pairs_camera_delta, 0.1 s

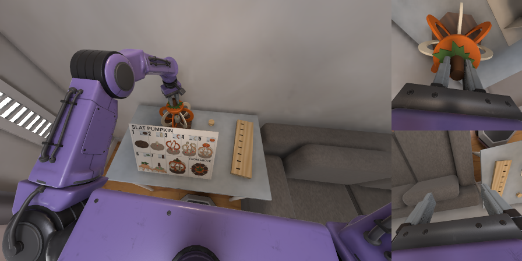R 583 75 240, 0 53 85, -99 -12 7, 94. L -123 -162 748, 0 53 85, -83 47 -29, 28. Base. Head 8 58. Camera 765, 0 -53 -85

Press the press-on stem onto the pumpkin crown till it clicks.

R: position x=+0 y=-1 z=+1 rotation rx=-0.1 ry=+0.0 rz=+0.0 | L: position x=+0 y=+6 z=+9 rotation rx=-0.2 ry=+0.1 rz=+0.0 grip=-28
